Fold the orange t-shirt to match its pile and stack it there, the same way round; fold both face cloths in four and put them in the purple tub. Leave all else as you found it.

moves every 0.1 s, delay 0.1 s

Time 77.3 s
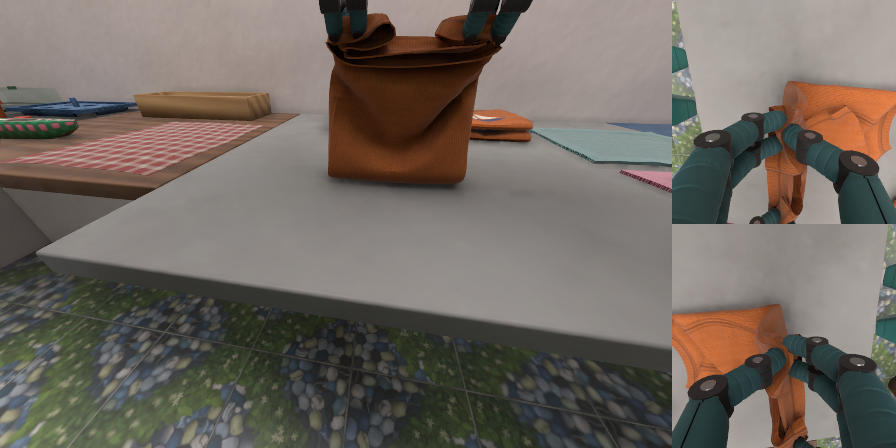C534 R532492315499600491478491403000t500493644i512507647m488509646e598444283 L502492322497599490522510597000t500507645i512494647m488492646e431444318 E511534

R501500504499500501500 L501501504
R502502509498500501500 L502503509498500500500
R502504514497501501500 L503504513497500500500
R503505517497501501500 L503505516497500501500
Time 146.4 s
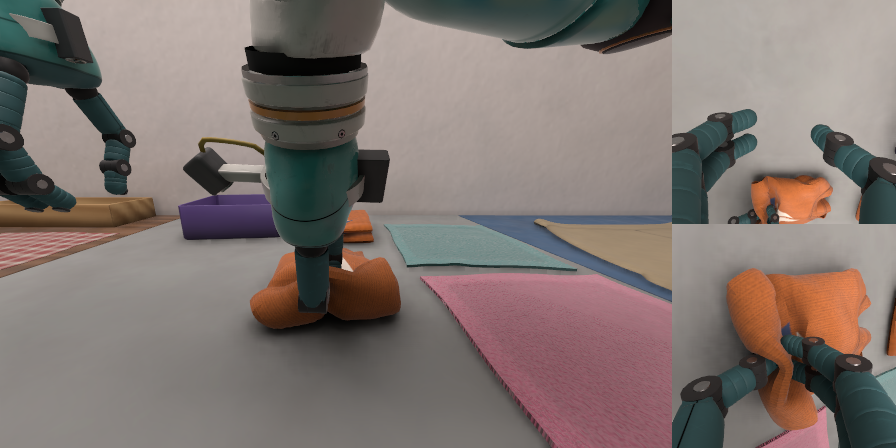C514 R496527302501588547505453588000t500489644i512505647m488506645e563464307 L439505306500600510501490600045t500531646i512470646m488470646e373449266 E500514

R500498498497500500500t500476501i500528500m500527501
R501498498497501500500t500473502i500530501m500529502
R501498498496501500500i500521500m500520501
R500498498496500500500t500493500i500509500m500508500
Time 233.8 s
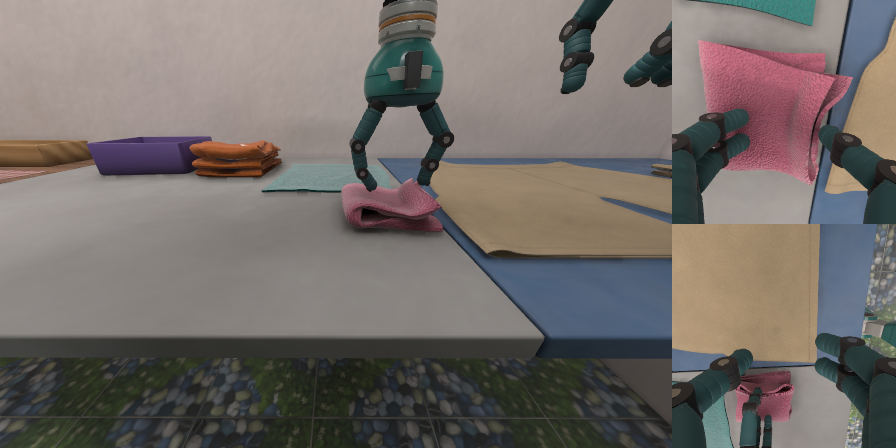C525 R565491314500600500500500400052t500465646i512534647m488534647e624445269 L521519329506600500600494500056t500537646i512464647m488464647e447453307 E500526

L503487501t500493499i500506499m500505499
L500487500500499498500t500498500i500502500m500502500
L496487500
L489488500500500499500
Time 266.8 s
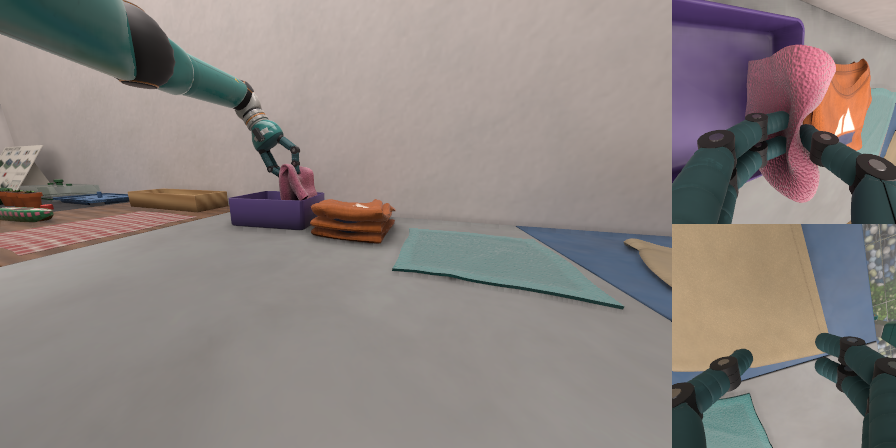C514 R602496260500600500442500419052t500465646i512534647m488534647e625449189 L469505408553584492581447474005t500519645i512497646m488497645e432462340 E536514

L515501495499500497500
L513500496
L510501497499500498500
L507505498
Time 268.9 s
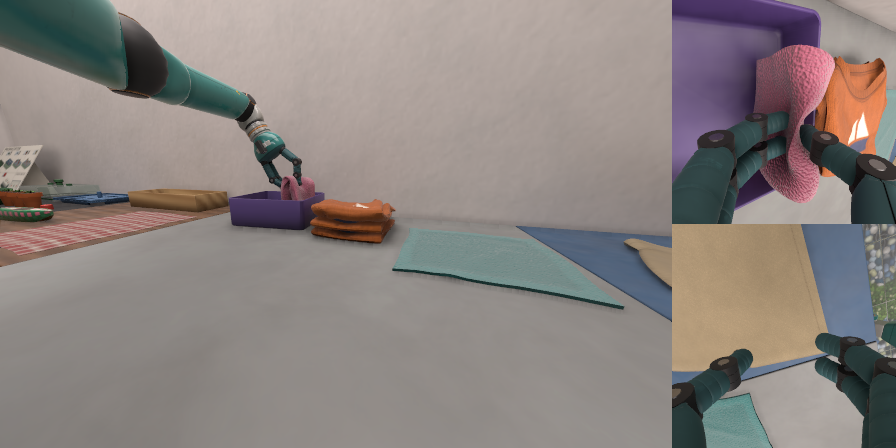C514 R602496260500600500442500419052t500465646i512534647m488534647e625449189 L468513409552585492581448474005t500519645i512497646m488497645e429465339 E536514

L483510504502499506500
L483511504502499507500
L485512505502499508500
L487513504503499509500
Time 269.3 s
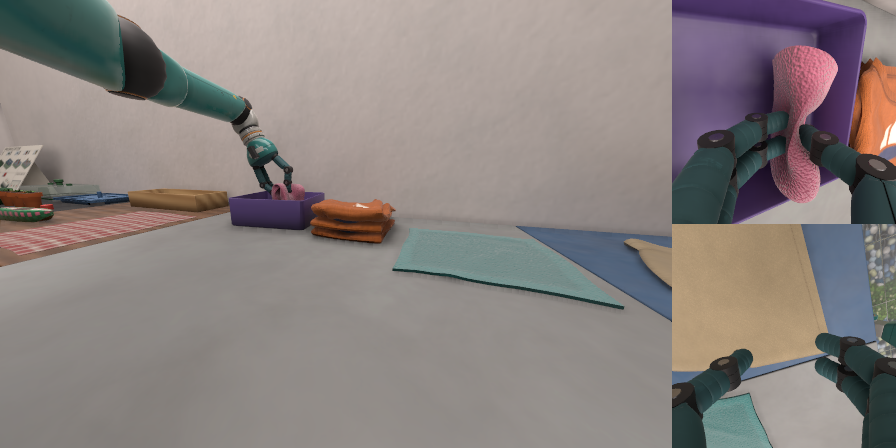C514 R602496260500600500442500419052t500465646i512534647m488534647e625449189 L461518411543590496586457473005t500519645i512497646m488497645e429465339 E536514

L489513503503499509500
L489512503503499509500
L492511503503499510500e497496498
L495510502503499510500e498493499
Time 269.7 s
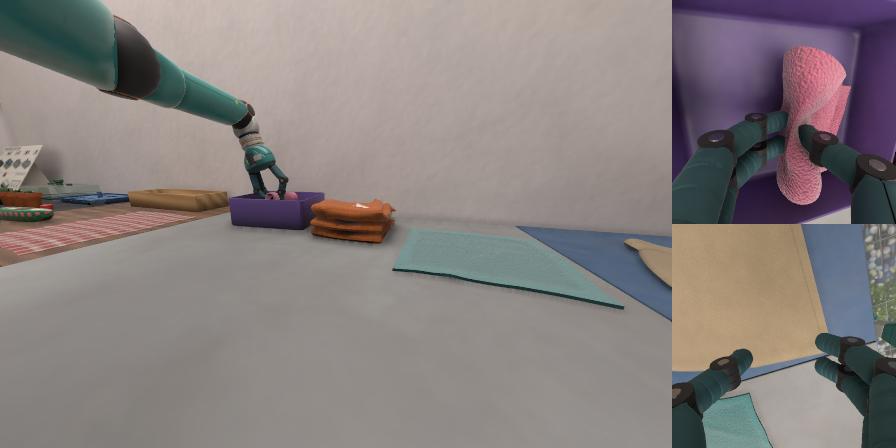C514 R602496260500600500442500419052t500465646i512534647m488534647e625449189 L455523412530595500592471473005t500518644i512496646m488497646e427465339 E536514

L497509501503499510500
L497508501503499509500
L497506501503499508500
L498505501502499506500
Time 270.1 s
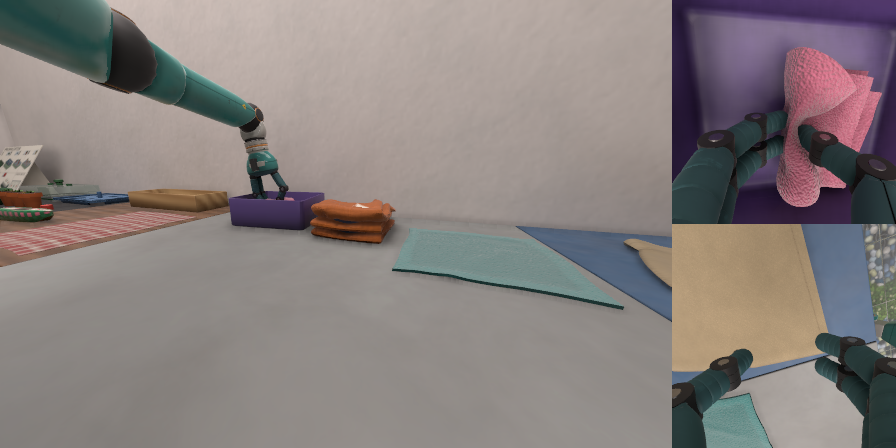C514 R602496260500600500442500419052t500465646i512534647m488534647e625449189 L454527413517598505595485473005t500518644i512496647m488496646e426463338 E536514

L500503500501500503500
hold
hold
L500499500500500501500
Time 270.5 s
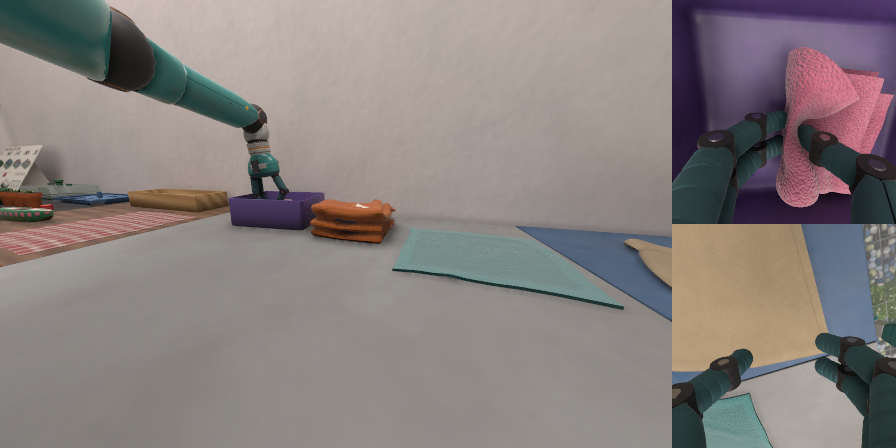C514 R602496260500600500442500419052t500465646i512534647m488534647e625449189 L453528413512599506596490473005t500518644i512496647m488496646e426463338 E536514

L500499500501499504500t500477490i500517490m500516491
L500499500502499507500t500493497i500498497m500497498
L500498500502499508500t500511501i500479500m500478501
L500497500502499507500t500517502i500475500m500474501
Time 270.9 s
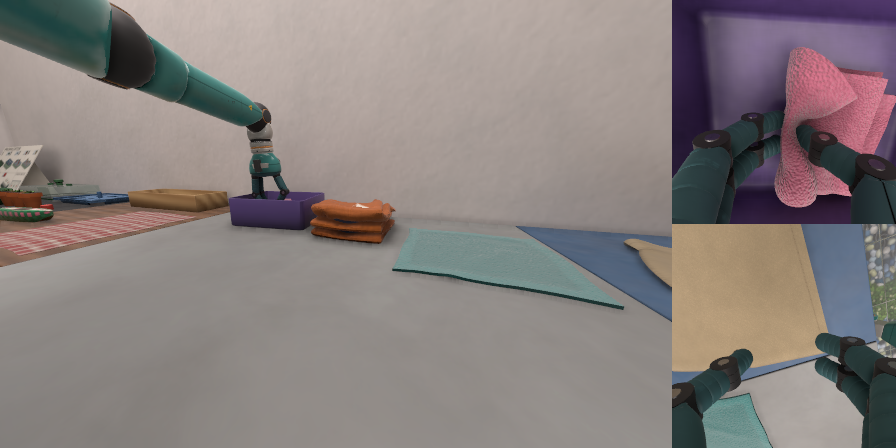C514 R602496260500600500442500419052t500465646i512534647m488534647e625449189 L453528413505600508597497474008t500517644i512491647m488492646e426462338 E536514

L500497500503499507500t500519502i500474500m500474500
L499497500503499508500t500510500i500486499m500487499
L501497500502499508500t500503500i500495500
L501498500502499508500
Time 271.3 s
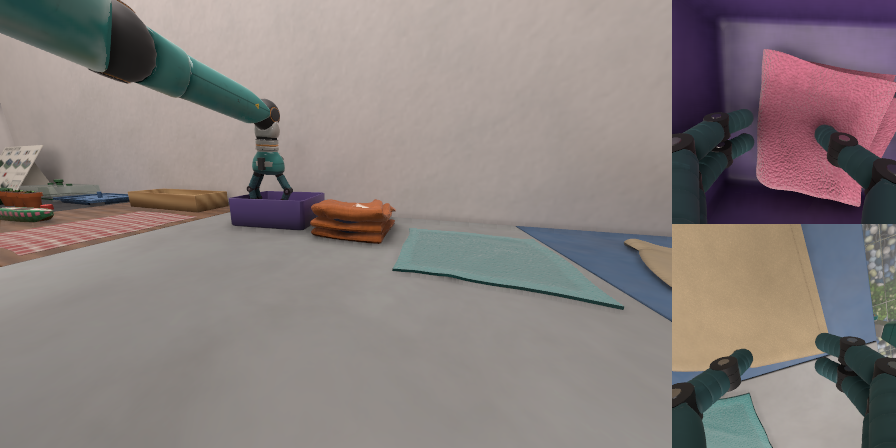C514 R602496260500600500442500419052t500465646i512534647m488534647e625450189 L453527413494599512597509476052t500535645i512466646m488467646e427460338 E536514

L501497500502499507500t500499500i500501500m500501500
L501496500502499505500
L500497500502499505500
L500497500502500505500
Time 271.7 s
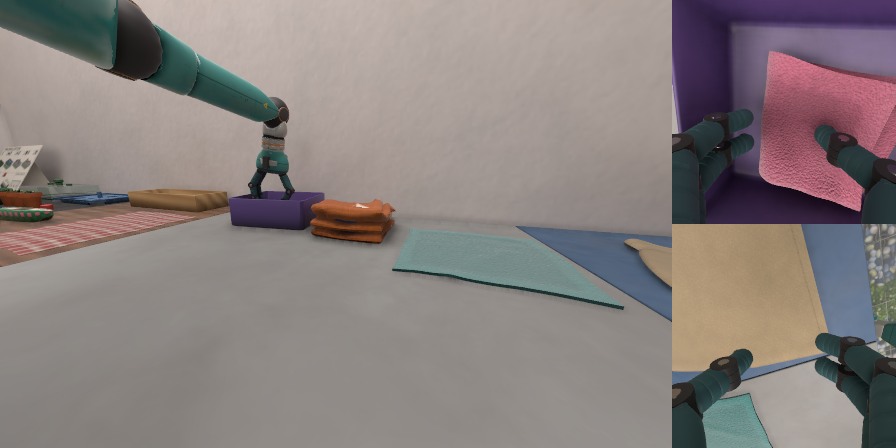C514 R602496260500600500442500419052t500465646i512534647m488534647e625449189 L453525413484598515596519478050t500534645i512467647m488467646e429459338 E536514

L501497500501500505500
L501496500501499506500
L501495500502499506500
L501494499502500505500
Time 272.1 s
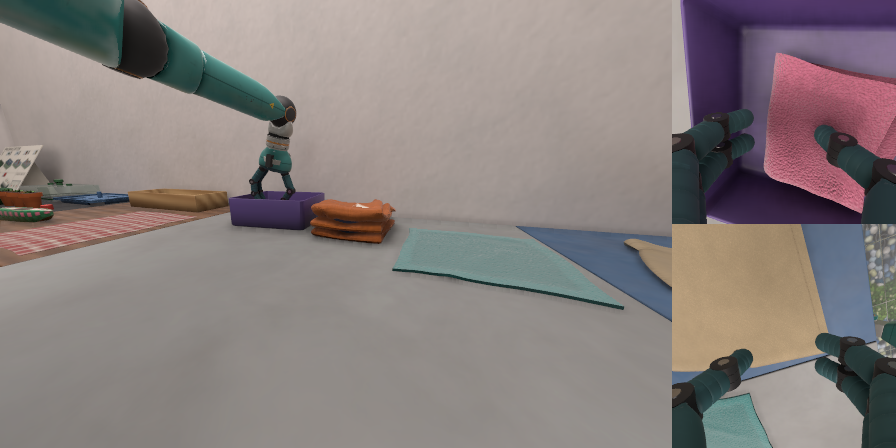C514 R602496260500600500442500419052t500465646i512534647m488534647e625449189 L453524413476595517594528479050t500534645i512467646m488467646e431458339 E536514

L501491499
L501488500
L500485500
L501482500
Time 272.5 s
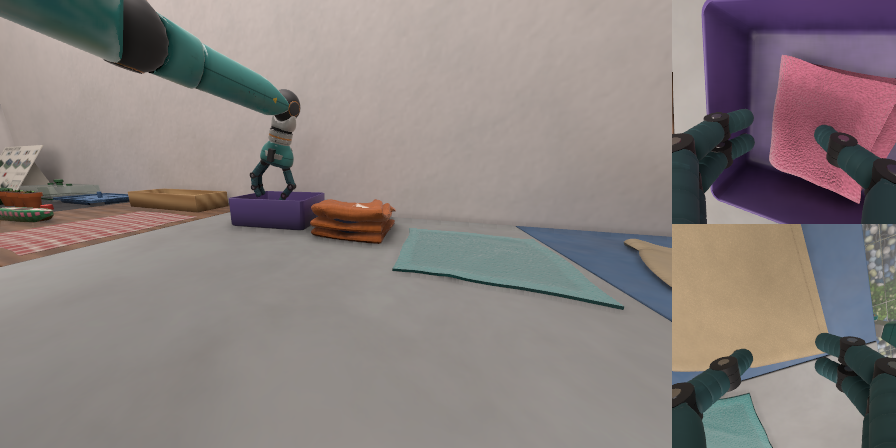C514 R602496260500600500442500419052t500465646i512534647m488534647e625449189 L453519413473594519593531479050t500534645i512467646m488467646e431457339 E536514

L501480499500500498500
L502479499501500496500
L503479498502501493500
L504478497502501491500
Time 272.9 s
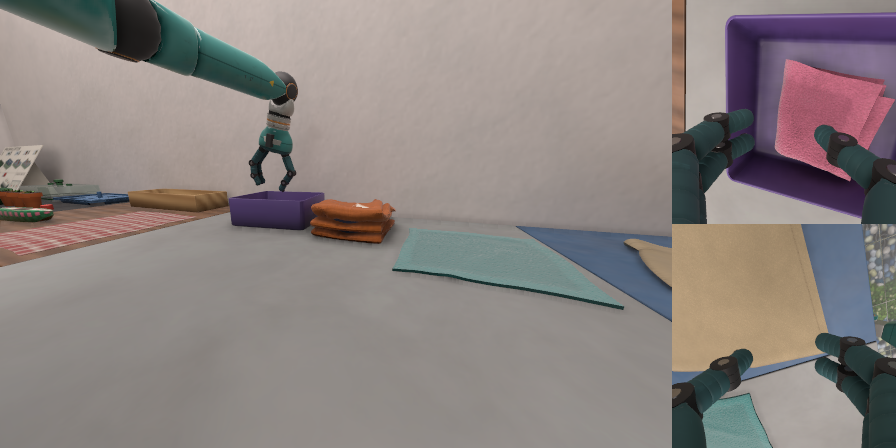C514 R602496260500600500442500419052t500465646i512534647m488534647e625449189 L454510413477595520594527479050t500534645i512467646m488467646e430454338 E536514

L505477496502501490500
L506478496502502491500
L503486497501501494500
hold
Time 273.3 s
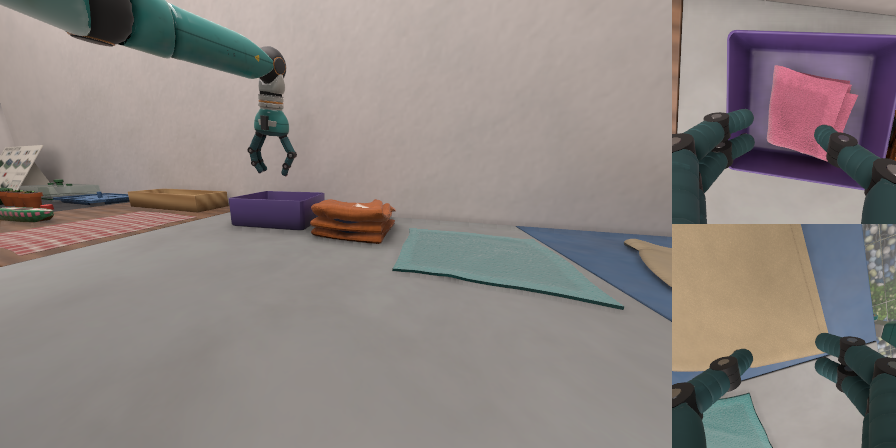C514 R602496260500600500442500419052t500465646i512534647m488534647e625450189 L457501411491597523596515478050t500534645i512467646m488467646e423450335 E536514

L500500500500500500500
hold
Rt500504500i500496500m500496500 L501500500t500496500i500504500m500504500
R498500503t500512500i500488500m500488500 L502499496499498499500t500488500i500512500m500512500
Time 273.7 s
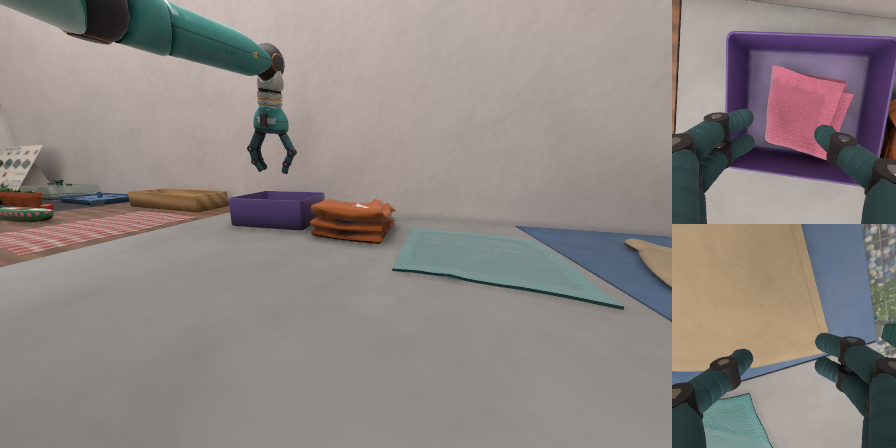C514 R602496260500600500442500419052t500465646i512534647m488534647e625449189 L457500411491597523597514478050t500534645i512467646m488467646e423450335 E536514

R497501505500499500500t500512500i500488500m500488500 L504497492499496498500t500497500i500501500m500501500
R496501507t500504499i500497499m500497499 L506496490499495498500t500492498i500506499m500506499
R495501508500499500500t500513496i500490497m500490497 L507495488498495498500t500497500i500503500m500503500
R495501509500499500500t500504499i500497499m500497499 L508495486498494497500t500496500
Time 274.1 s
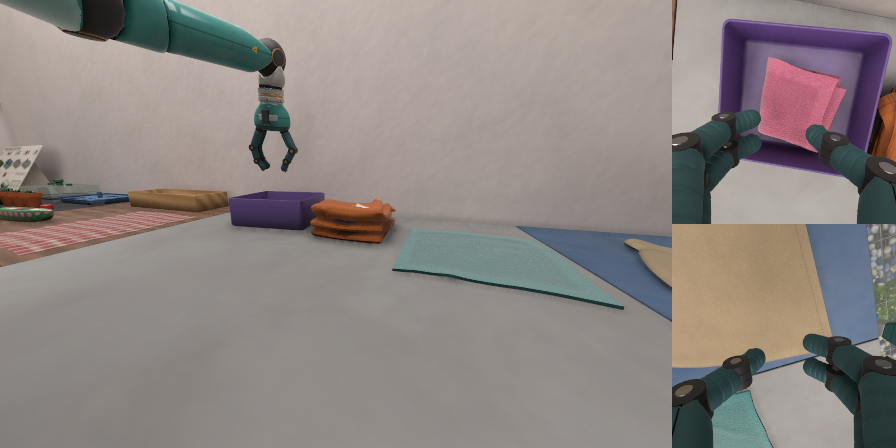C514 R601496262500600500442500418031t500476645i512524646m488524646e625450191 L459499407493597521598511483034t500525645i512474646m488474646e422449334 E536514

R495502511500499500500t500512497i500491498m500491498 L509496484498493497500t500498501i500504501m500504501
R494503512500499500500t500496502i500501502m500501502 L511496483498493497500t500491497i500507498m500507498
R493503512500498500500t500503500i500498500m500497500 L512496482497493497500t500499500i500502500m500502500
R493503513501498500500t500494503i500504502m500503502 L513496480497492496500
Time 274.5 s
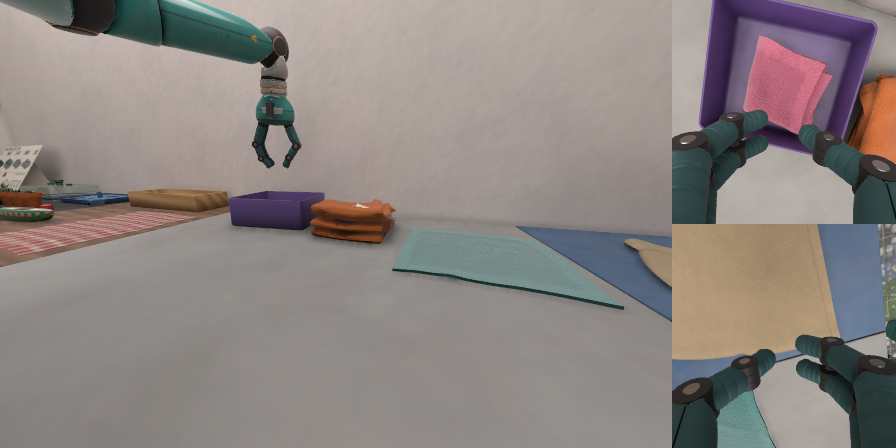C514 R598497267500600499444499417019t500483644i512518646m488518646e625451197 L463497400495598518600506493022t500519644i512480646m488480646e420448333 E536514

R493503514t500496501 L515497478497491496500
R492504515500498500500m500503501 L517497477497490495500
R492505516i500501500 L519498476497490495500e497495497
R491505517500498500500t500499500 L520499474496490495500
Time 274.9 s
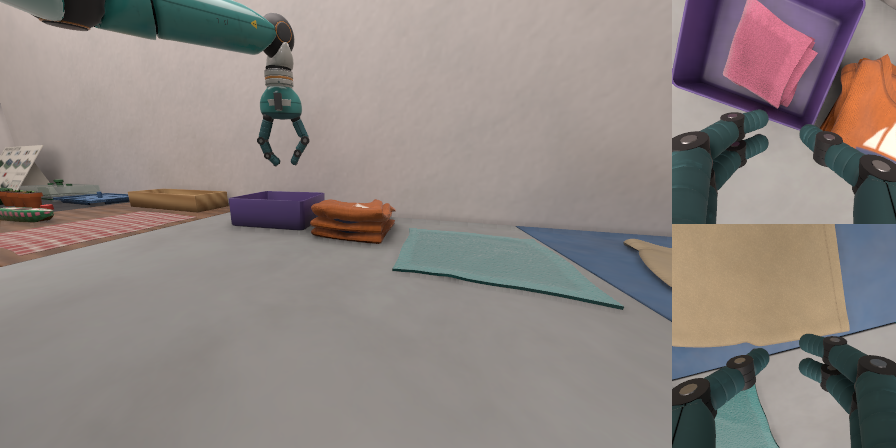C514 R595499273500600500446500416025t500479645i512521647m488520647e624452204 L470496390500599514600499508026t500522645i512479647m488479646e418447332 E536514

R490506517501498500500 L521499473496490496500
R490507518501498500500 L524500471497487497500
R490507519500498500500e495502520 L527502468498485498500
R489508520500497500500e493500522 L531504466498483499500
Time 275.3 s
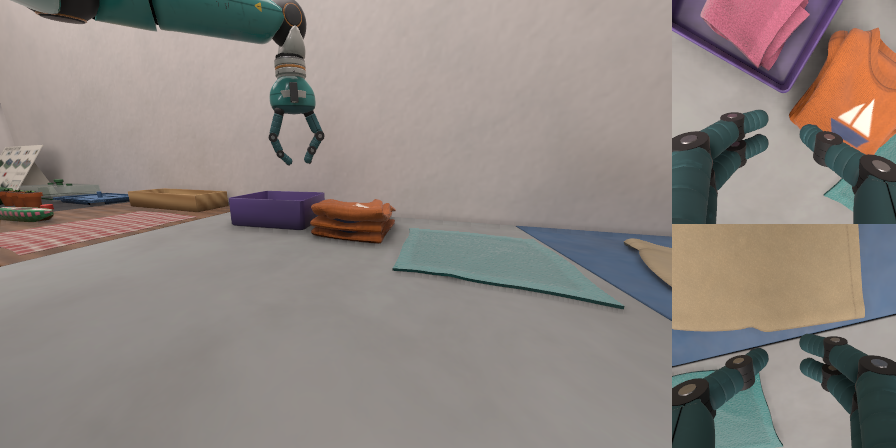C514 R591501280500600500449500414026t500478645i512521647m488521647e623454213 L479496379503600509597495523026t500522645i512479647m488479646e417446331 E536514

R489509521500497500500 L533505464498483499500
R489510522500498500500 L536507462498483499500
R488511522500498500500 L537509462498482499500
R489512521501497500500 L537510464498482499500e524498508
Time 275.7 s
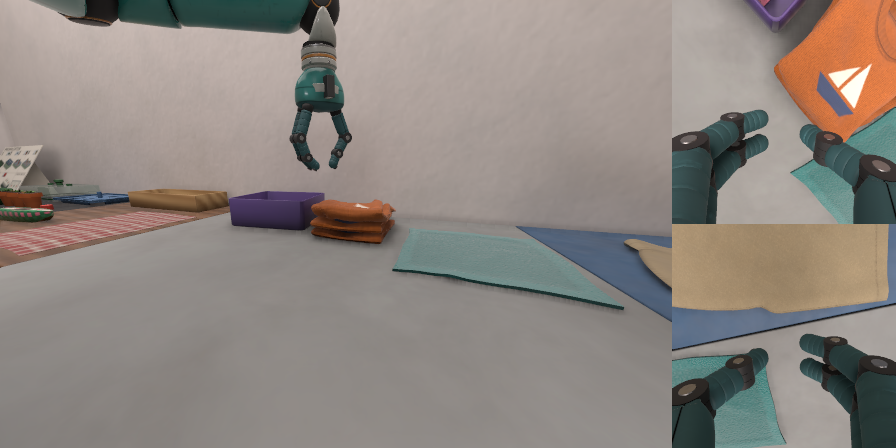C514 R585506291500600499452499412026t500478645i512521647m488521647e620456223 L495499361502600508587494550026t500522645i512479647m488479646e423445333 E536514

R489512521501497500500 L536511466498482499500e526496507
R490512519500498500500 L532511470498483499500
R492512518500498499500 L529512474498483499500
R493512516501498499500 L525512480498485499500
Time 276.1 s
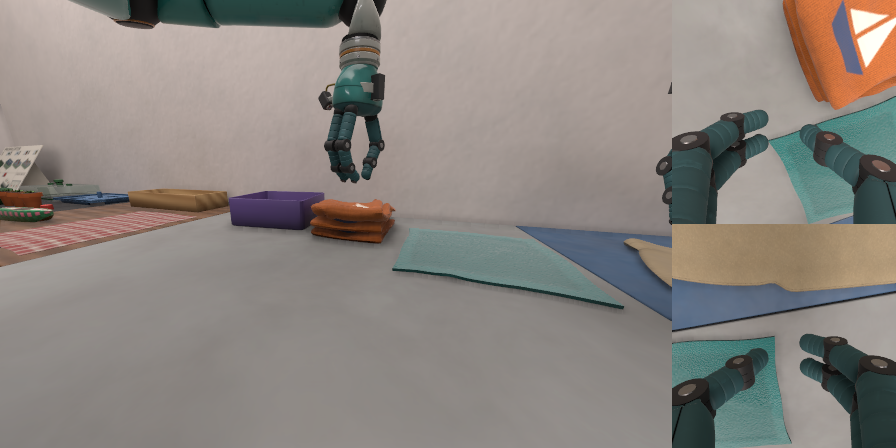C514 R581511300500600499456499410026t500478645i512521647m488521647e616459232 L510503346501600506571495571026t500522645i512479647m488479646e434444337 E536514

R494512514501498500500 L522513484498488499500
R495512512 L518514487498491500500
R496512511500499500500 L516516489499492500500
R496512511500499500500 L515517490499493500500
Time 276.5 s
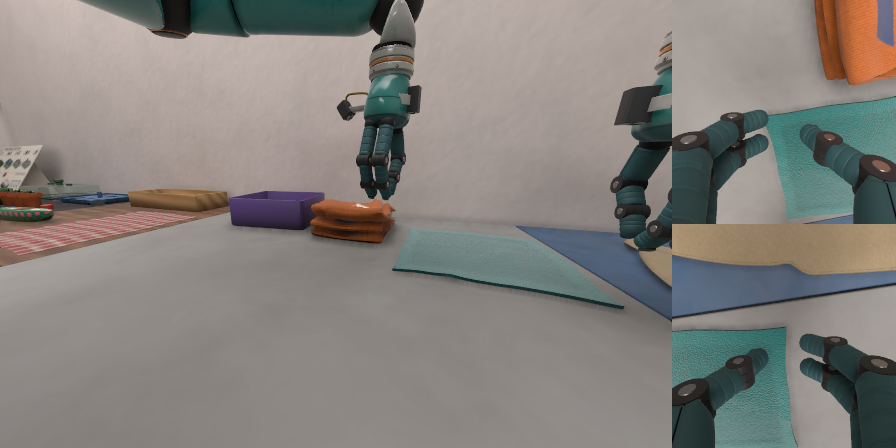C514 R578516306500600500458500409026t500478645i512521647m488521647e613462238 L520509339501600503557497582026t500522645i512479647m488479646e444446339 E536514

R496511510500499500500 L514517491499494500500
R497511509 L513517493499494500500
R498511508501499500500 L511518493499494500500
R498511507 L509517494499495500500
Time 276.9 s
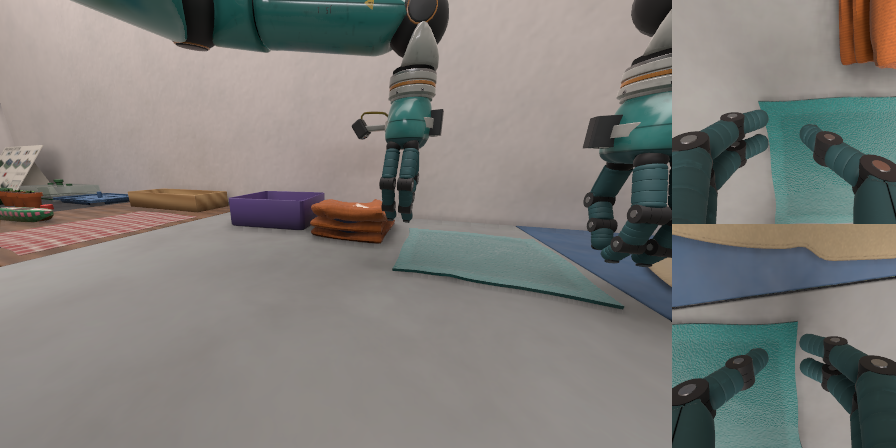C514 R577521310500600500459500409026t500478645i512521647m488521647e610465242 L526517336500600502549498587026t500522645i512479647m488479646e452449340 E536514

R498510506500499500500 L508516496499495500500
R498509505 L506515497499496500500
R499507504 L504514497499496500500e507502500
R499507503 L504512498499496500500e506502500
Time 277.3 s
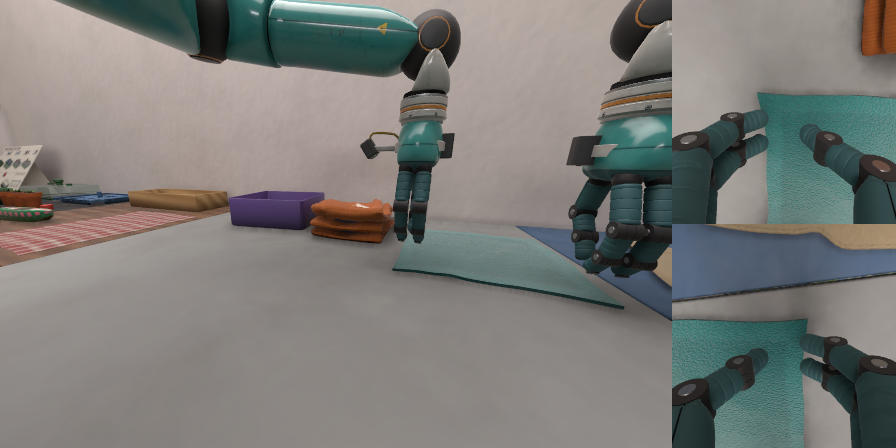C514 R576526313500600500460500408026t500478645i512521647m488521647e608467244 L529524334500600500542500591026t500522645i512479647m488479646e456453340 E536514

R499506503500499500500 L504509499
L501507499500499500500
hold
L500500500
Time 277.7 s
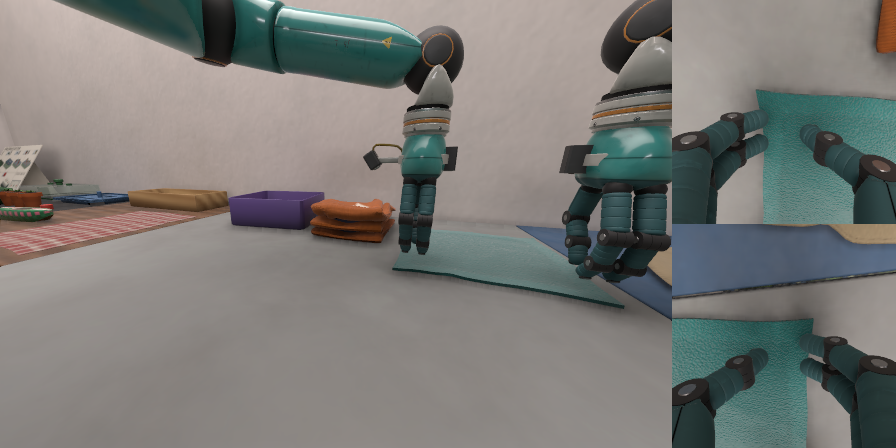C514 R576527314500600500461500408026t500478645i512521647m488521647e607469245 L530528333500600500539500592026t500522645i512479647m488479646e458454341 E536514

hold
E498501
E481505
E452513
E420521
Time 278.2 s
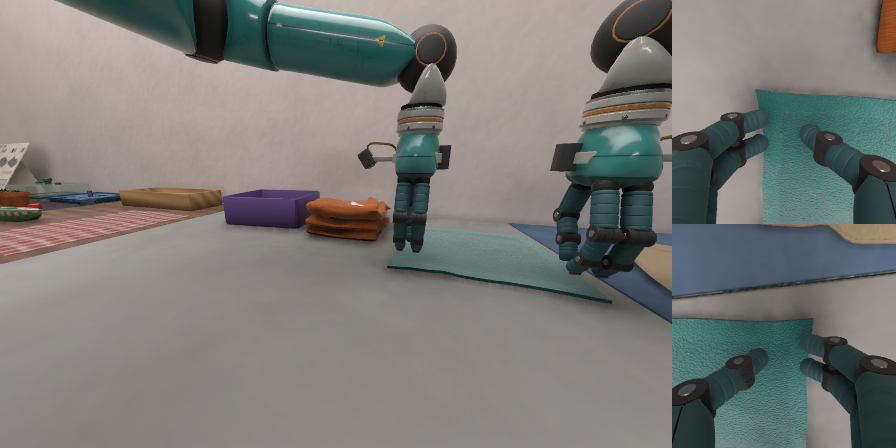C515 R572527317500600500465500406026t500478645i512521647m488521647e607468249 L525527334500600500535500593026t500522645i512479647m488479646e453454339 E533515

E400526
E399526
E419521
E451513
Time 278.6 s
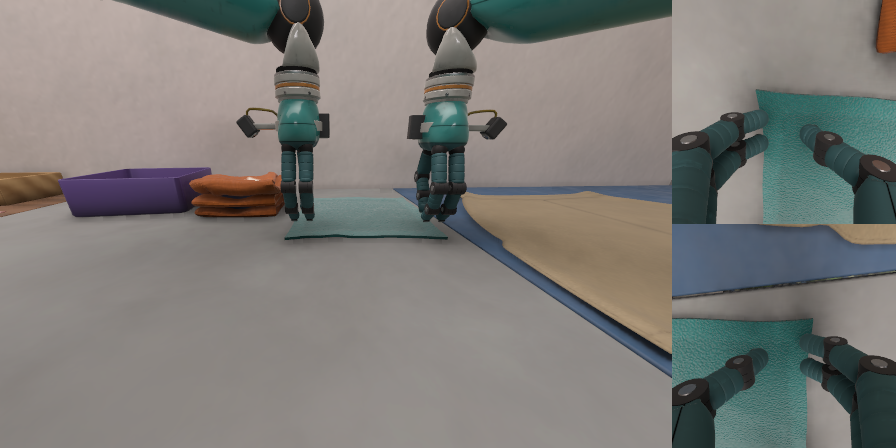C521 R531525338500600500505500400026t500478645i512521647m488521647e589466290 L481525336500600500496500600026t500522645i512479647m488479646e413451311 E510521

hold
hold
hold
hold
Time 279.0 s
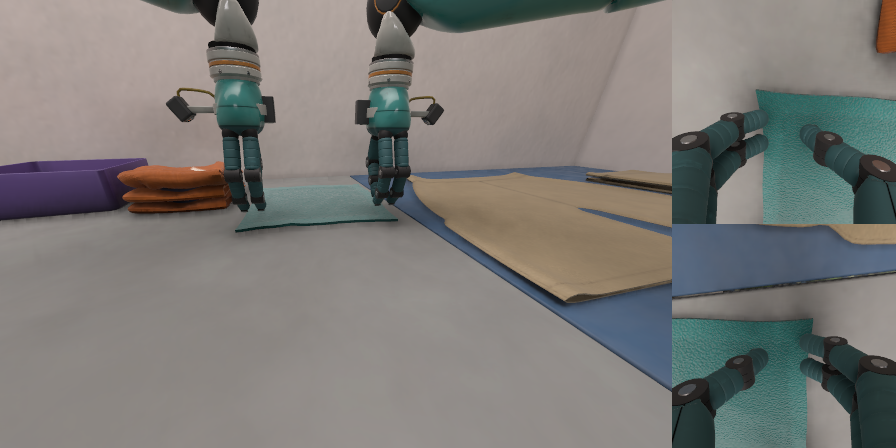C523 R518524341500600500517500401026t500478645i512521647m488521647e581465301 L468524333500600500484500599026t500522645i512479647m488479646e404451301 E503523

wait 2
R500504500e500498500 L499503500
R500507500 L499507501
R500509500 L498510501
R500510499 L498510501
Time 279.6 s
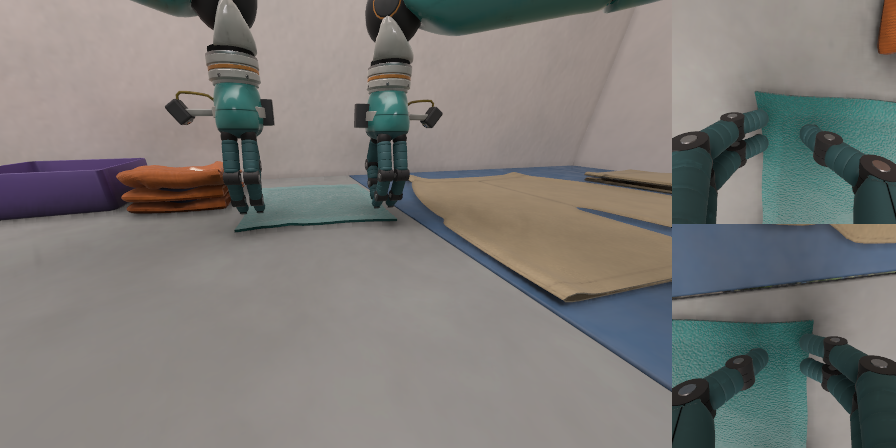C523 R518525341500600500517500401026t500478645i512521647m488521647e581465301 L468526333500600500484500599026t500522645i512479647m488479646e404451301 E503523

R500509499 L498509501
R500507499 L499508501
R500505500
hold
